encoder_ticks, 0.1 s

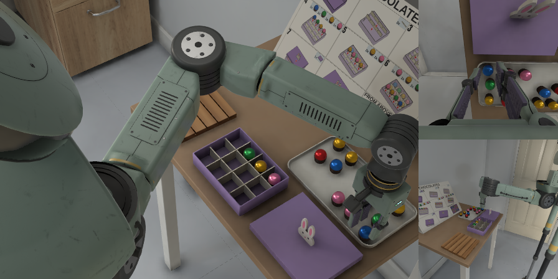R joints -37 99 93 105 82 85 113, 703 -129 58, 0 0 -100, -1 100 0, 31. Torso joints 617. Base. Camera 99 -472 1054, 36 53 -76, 82 -57 0
1625,3178,3106,3239,2976,3014,3330,31,617,0,0,2048

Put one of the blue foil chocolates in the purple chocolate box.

1626,3174,3112,3240,2981,3009,3328,31,617,0,0,2048
